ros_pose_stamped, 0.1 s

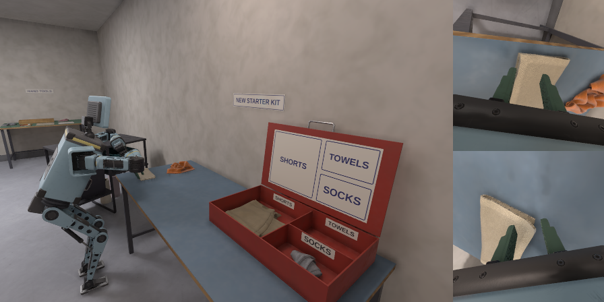R 438 -113 874, 33 17 -93, -79 -48 -37, 41. L 444 141 877, 44 -6 -90, 90 1 44, 40. Base. Camera -10 -1946 1561, 56 78 -26, 81 -58 1
right_pose: {position: {x: 0.4384, y: -0.1132, z: 0.8741}, orientation: {x: -0.855, y: 0.483, z: -0.104, w: 0.156}}
right_gripper: {position: 0.0405}
left_pose: {position: {x: 0.4437, y: 0.1411, z: 0.8770}, orientation: {x: 0.689, y: 0.689, z: 0.136, w: 0.181}}
left_gripper: {position: 0.0404}
base: {forward: 0.0000, left: 0.0000, turn_left: 0.000}

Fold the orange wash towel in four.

right_pose: {position: {x: 0.4464, y: -0.1155, z: 0.8961}, orientation: {x: -0.829, y: 0.535, z: -0.093, w: 0.135}}
right_gripper: {position: 0.0425}
left_pose: {position: {x: 0.4541, y: 0.1453, z: 0.8986}, orientation: {x: 0.680, y: 0.706, z: 0.122, w: 0.154}}
left_gripper: {position: 0.0424}
base: {forward: 0.0000, left: 0.0001, turn_left: 0.000}
